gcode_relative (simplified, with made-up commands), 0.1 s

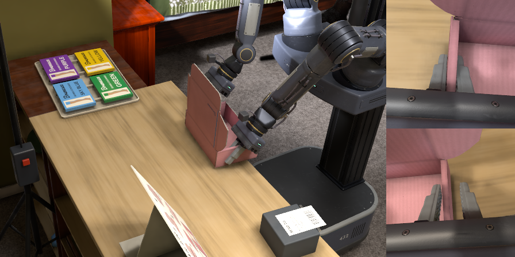R 538 -76 803, 66 -5 -75, -8 -100 -1, 25. L 572 154 745, 67 -6 -74, -8 -100 1, 9. Base. Camera 1367 1221 1870, -42 -68 -61, -87 50 4

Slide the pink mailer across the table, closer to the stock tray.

T1 G91 G1 X-1.6 Y-20.2 Z11.4 A0.3 B0.2 C-0.6 S22.9
T2 G91 G1 X0.0 Y0.0 Z0.0 A0.0 B0.0 C0.0 S0.0
